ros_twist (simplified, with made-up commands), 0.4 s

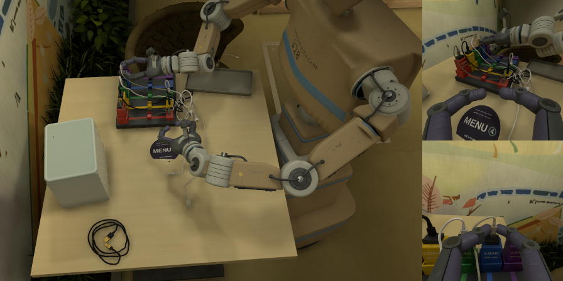R 627 -310 122, 91 -36 -18, -36 -93 6, 3, tips 0 -9 144, 0 11 146. L 534 -28 114, 14 -94 -31, -99 -15 1, 18, tips 0 18 130, 0 -17 130. Base. Camera 685 730 1124, -20 -53 -82, -94 34 1

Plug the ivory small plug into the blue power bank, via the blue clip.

right_twist: {linear: {x: 0.000, y: 0.000, z: -0.005}, angular: {x: 0.00, y: 0.00, z: 0.00}}
right_gripper: {position: 0.000}
right_thumb: {thumb_x: 0.000, thumb_y: 0.000, thumb_z: 0.000}
right_index: {index_x: 0.000, index_y: 0.000, index_z: 0.000}
left_twist: {linear: {x: 0.000, y: 0.000, z: 0.000}, angular: {x: 0.00, y: 0.00, z: 0.00}}
left_gripper: {position: 0.018}
left_thumb: {thumb_x: 0.000, thumb_y: 0.000, thumb_z: 0.000}
left_index: {index_x: 0.000, index_y: 0.000, index_z: 0.000}
cmd_vel: {linear: {x: 0.000, y: 0.000}, angular: {z: 0.000}}
